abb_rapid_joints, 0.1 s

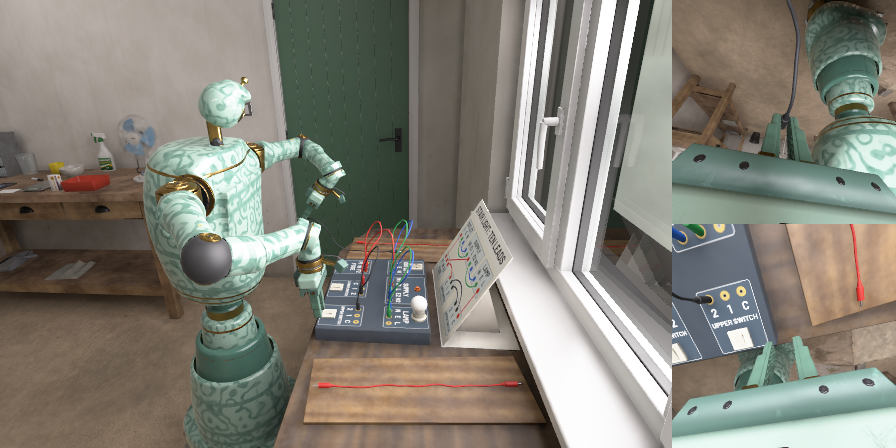R joints 94 58 -104 128 100 -91 -81, 394 -236 120, 8 0 -100, 0 -100 0, 26. L joints 90 73 -97 132 152 -124 -78, 234 304 173, -58 1 -82, -1 -100 0, 10. Torso joints 315. Base. Camera 623 -1115 717, -17 91 -37, 98 16 -7
T_ROB_R: MoveAbsJ [94.3,58.2,-104.0,127.5,100.1,-90.7,-81.4], vmax, fine, tool0;
T_ROB_R: g_MoveTo 25.7;
T_ROB_L: MoveAbsJ [90.5,73.3,-97.3,131.8,151.6,-123.6,-77.9], vmax, fine, tool0;
T_ROB_L: g_MoveTo 10.5;
Set_torso [314.7];
Set_base [0.0,0.0,0.0];

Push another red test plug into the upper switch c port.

T_ROB_R: MoveAbsJ [94.8,62.3,-104.0,114.7,113.8,-93.7,-99.3], vmax, fine, tool0;
T_ROB_L: MoveAbsJ [93.3,64.2,-94.9,130.8,143.8,-115.3,-74.5], vmax, fine, tool0;
T_ROB_L: g_MoveTo 0.0;
